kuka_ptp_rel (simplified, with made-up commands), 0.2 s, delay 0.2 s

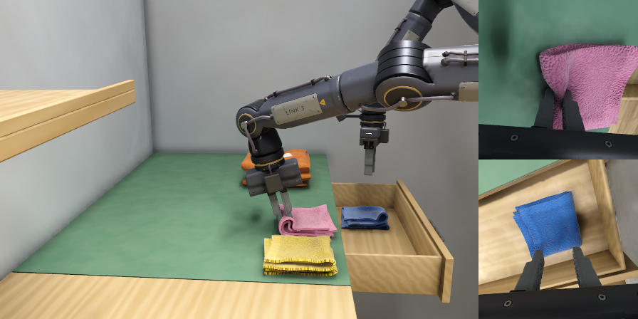R joints 55 44 21 106 -56 32 21, 370 -415 812, 2 7 -100, -25 -97 -7, 37. L joints -14 99 25 20 -39 84 -58, 587 -44 801, -25 -1 -97, -97 -6 25, 10. Torso joints 584. Base. Camera 545 964 1192, 13 -96 -25, -99 -13 -2

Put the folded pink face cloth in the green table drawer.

L: PTP_REL {A1 -0.52, A2 -0.81, A3 0.35, A4 -1.27, A5 0.69, A6 2.60, A7 -0.32}
L: GRIP(5.0)
